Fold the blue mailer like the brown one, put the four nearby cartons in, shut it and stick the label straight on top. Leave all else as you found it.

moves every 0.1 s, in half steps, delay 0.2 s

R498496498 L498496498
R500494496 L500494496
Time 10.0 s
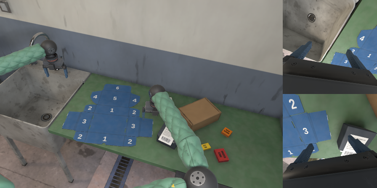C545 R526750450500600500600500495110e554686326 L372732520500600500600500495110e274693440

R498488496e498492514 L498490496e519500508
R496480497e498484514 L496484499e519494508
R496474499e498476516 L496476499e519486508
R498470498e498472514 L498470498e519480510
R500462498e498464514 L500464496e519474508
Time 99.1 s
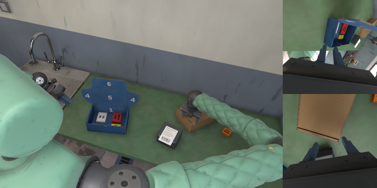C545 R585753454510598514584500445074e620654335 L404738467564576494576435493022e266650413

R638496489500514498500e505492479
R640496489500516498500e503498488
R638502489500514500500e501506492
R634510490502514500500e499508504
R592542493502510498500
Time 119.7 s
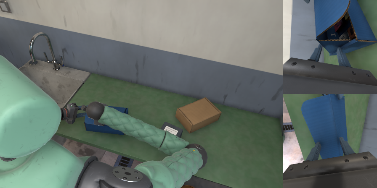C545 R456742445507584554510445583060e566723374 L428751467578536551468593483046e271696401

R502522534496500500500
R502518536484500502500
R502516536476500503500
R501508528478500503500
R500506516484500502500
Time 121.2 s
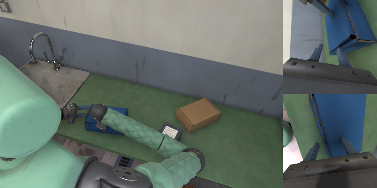C545 R456761448504592538511462592070e564727371 L428751467578536551468593483046e271696401

hold
hold
R526464483502502498460 L489484507490490499486
R556434465506506497500e554468479 L481464512479480496500
R587438451512512497500 L482464514465466492500
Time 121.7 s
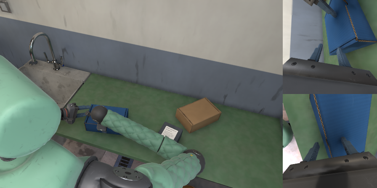C545 R456763447505592538510462592070e564728370 L428751467578536552469593482046e271696401

R600470445516516496500 L489484509456456489500
R612484444517518494500 L493496509452452490500
R616488443519518492500 L495500509450450488500
R612488446519518492500 L493502511450450488500
R614488444519518494500 L493502509450450488500
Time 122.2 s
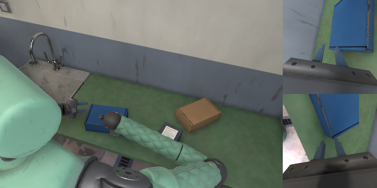C545 R481752435513587548519450585030e583721355 L425746470562550561489582444032e272694404

R612486444519518494500e576448394 L495498509452452488500
R612486444519518492500 L495500507452452488500
R612486444517518492500 L495502507450450488500
R610486444517518494500 L497500504450450488500e538518530
R610486444519518494500 L497500504450452490500
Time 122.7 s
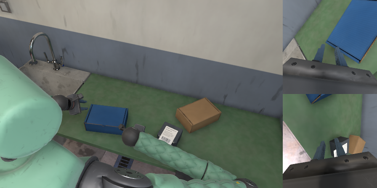C545 R512749420527576559529435571030e603710328 L424747473542571556529548417032e279699409

R604486445517516494500 L497500504450452490500
R568492463511510495500 L496500502450450488500
L498498502452452488500
R498498500 L499498504452452488500
L500498504452452488500
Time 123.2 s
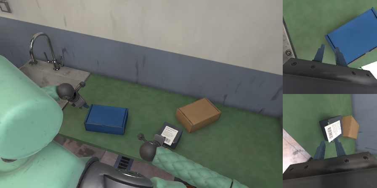C545 R535747409537567565533425558030e615693302 L424747474529589536568507427032e287704415

L500496500452452488500
L502494498452452488500
L502494500450450488500
L502494502454454490500
L500496502471472494500
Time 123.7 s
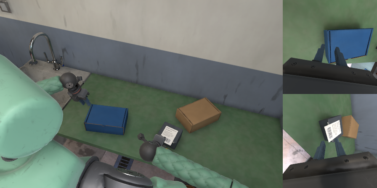C545 R535747409538567564533425558030e615693301 L425746474530595507591473468032e294709417

hold
hold
hold
hold
hold
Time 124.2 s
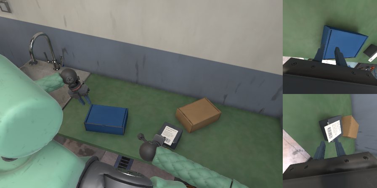C545 R535747409538567564533425558030e615693302 L426746475534594496593466489032e297712418

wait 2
R503514508515500492500
R506528513528500482500e491524493 L496498497
R506536513536498479500
R506532515536498479500
R508534513538498479500
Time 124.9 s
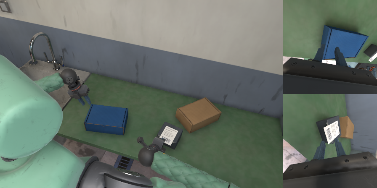C545 R536751411542555572527417548030e614696301 L425746474534594496593466489032e297712417

R508530515536500479500
R508526519526500485500
R511516525515500490500
R514506529
R513502527502498498494
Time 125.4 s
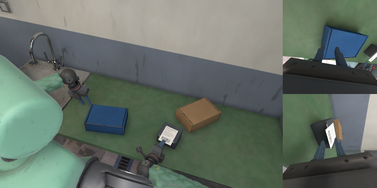C545 R539759416548526584513403522030e609706300 L425746474534594496593466489032e297712417

R510498517
R503498506500500500500
R498498500500500500494
hold
R498498498500500500494
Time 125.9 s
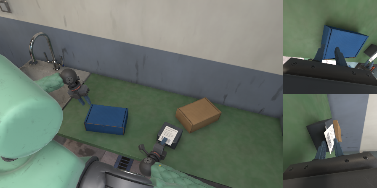C545 R542760421548524585511403521018e608706301 L425746474534594496593466489032e297712417

hold
R498498498500500500496
hold
R498496498500500500497
hold
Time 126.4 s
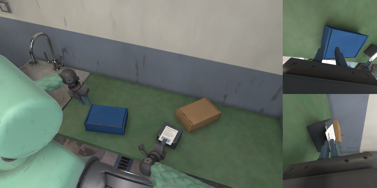C545 R542760421548524585511403521007e608706301 L425746474534594496593466489032e297712417

hold
hold
hold
hold
hold
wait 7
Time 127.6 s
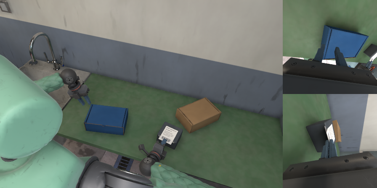C545 R542759421548523585511403520000e608706301 L425746474534594496593466489032e297712417

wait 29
R498472498e509482505
R498442498
R496424497
R488426497 L498498498
R460438515500496500500
R424456534500488500500e484526550
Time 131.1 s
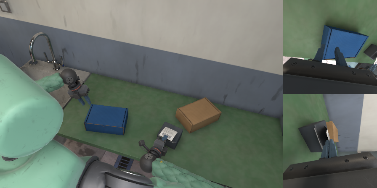C545 R542748420548524585512403521000e611702301 L425746475534594496593466489032e297712417

R391474548500482500500e469548572
R376490554500480500500e453562580
R368496555500480500500e444568585
R366496555502480500500e440562588
R366496555502480500500e439556590
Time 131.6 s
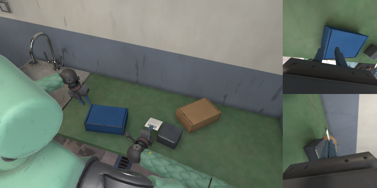C545 R518741431537524590509403522000e605710315 L425746475534594496593466489032e297712418

R367496553500480500500e436550586
R365496553500478500500e432546587
R369496552500478500500e432538585
R373496546500482500500e429534581
R390496538500486500500e434528569
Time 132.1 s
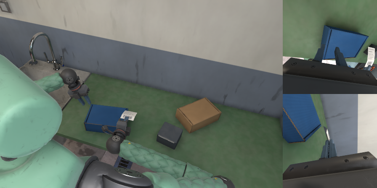C545 R480740447518524595504403523000e584728342 L425746475534594496593466489032e297712418

R430498521
R476498505
hold
hold
hold
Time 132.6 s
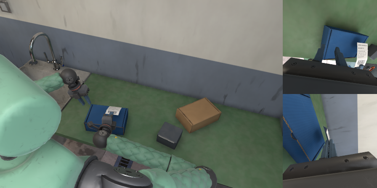C545 R466740452512524596503403523000e574732352 L426746475534594496593466489032e297712418

Re510482517
Re516466530
Re517460536
Re514462535
hold
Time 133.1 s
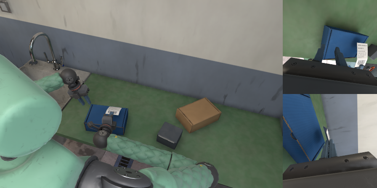C545 R466740452512524596503403523000e576729355 L425746475534594496593466489032e297712418

hold
hold
R466498502 L528502499501500510500
R438502506e452522534 L559506501502500518500
R436518508e448526533 L577508503503500524500
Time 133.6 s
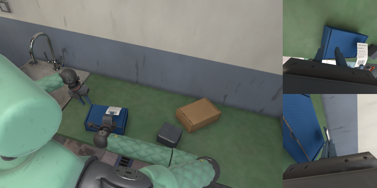C545 R466740452512524596503403523000e577724359 L426746475533594496594467489032e297712418

R456534505 L573508503503500524500
R476546501 L573506501503500524500
R488550497 L572506499505500524500e601502552
R496554497 L574506499505500524500e605498552
R498548498 L565506502503500522500
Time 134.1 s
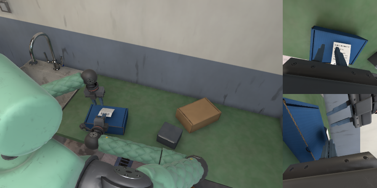C545 R454747454512524596503403523000e567731364 L445748476513599498598487488032e320716430

R498530498 L540502501502500514500
R498510498
hold
hold
L498522498
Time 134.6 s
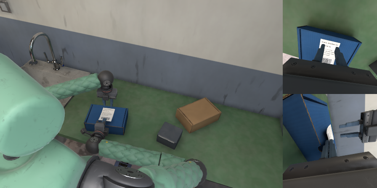C545 R454756453512524596503403523000e565734362 L457749476500600500599501488032e338715439

L500544500
L500548498
L498534500
L498524498
R498498498500500500512 L498514498
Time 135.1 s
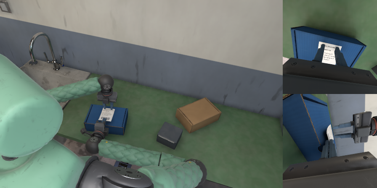C545 R454756453512524596503403524000e565734361 L457757476500600500599500488032e338718437

L498508498
hold
hold
hold
R498496500
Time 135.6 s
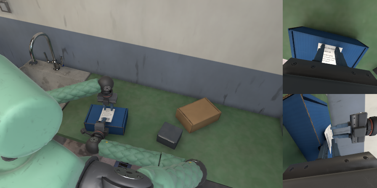C545 R454756453512524596503403524012e565734361 L457759476500600500599500488032e338719436

R498492500
R498490496e505492505
R496492486
R493492457
R487500429
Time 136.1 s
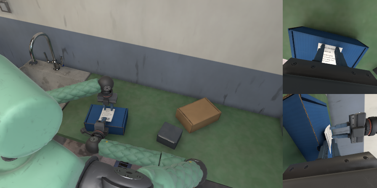C545 R454755453512524596503403524012e566733362 L457759476500600500599500488032e338719436

R488532437e502518469
R494560470e497514478
R499550504
R498528518 L498508496
R500506518 L496508484
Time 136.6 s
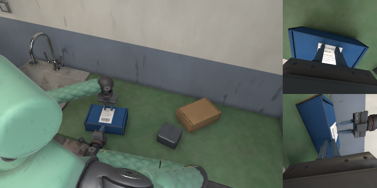C545 R453762442512524596503403524012e566737356 L457759476500600500599500488032e338719436

L495508472
L493508461
L491508459
L491508459
L493508461
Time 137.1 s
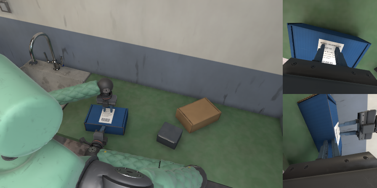C545 R453764444512524596503403523012e565737356 L456759472500600502599500488032e337720435

L493508461
L493508461
L493508459
L493508459
L493508461e497506494
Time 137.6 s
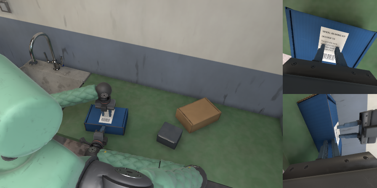C545 R453764444512524596503403523012e565737356 L455759463500600503599500488032e334722433

L493508461
L493508459
L493508461
L495508472
hold
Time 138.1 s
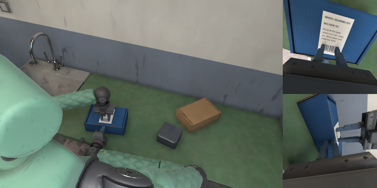C545 R453764444512524596503403523012e565737356 L454760455500600503599500488032e332723431

L497508490
hold
R500498502500500498540 L495502495
R513488490500500498540 L494472499
R527476476500500500540 L491436505498500498528e497464529
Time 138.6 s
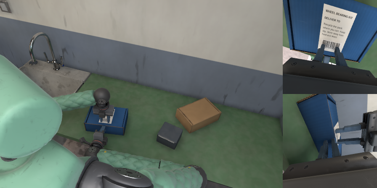C545 R453764444512524596503403523012e565737356 L454760453500600502599500488032e331724430

R536468465500500500537 L481418523497500490500e473450527
R538466461 L466424536496500482500
R534468462e543474475 L457436544497500476500
R532468464e543474475 L456438550497500476500
R536468465e545474472 L456440552497500476500
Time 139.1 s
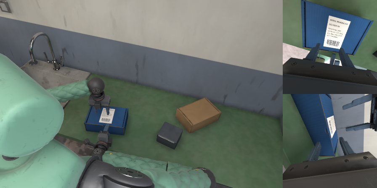C545 R462757436512524596503403524059e575733350 L448743459511599499599489488060e322715432

R534472468e541476471 L459444547497500478500
R522482479 L473466529498500486500
L489484511
hold
hold
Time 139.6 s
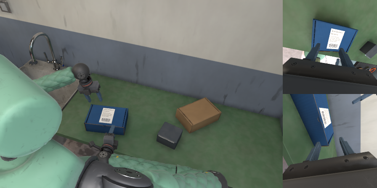C545 R469752430512524596503403524059e582728345 L441732469525597497596474488060e312710430

hold
hold
R496498497
hold
hold
hold
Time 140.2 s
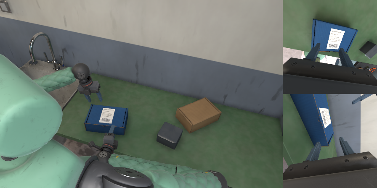C545 R469752430512524596503403523059e582728345 L441732469525597497596475488060e311710430

hold
hold
hold
hold
hold
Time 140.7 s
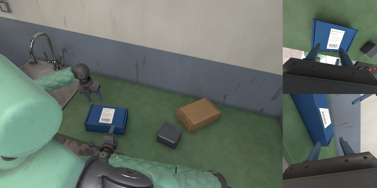C545 R469752430512524596503403524059e582728345 L441732469525597497596475488060e312710430

hold
hold
hold
hold
hold
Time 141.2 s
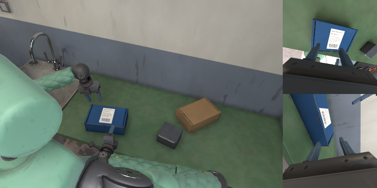C545 R469752430512524596503403523059e582728345 L441732469525597497596475488060e312710430

done
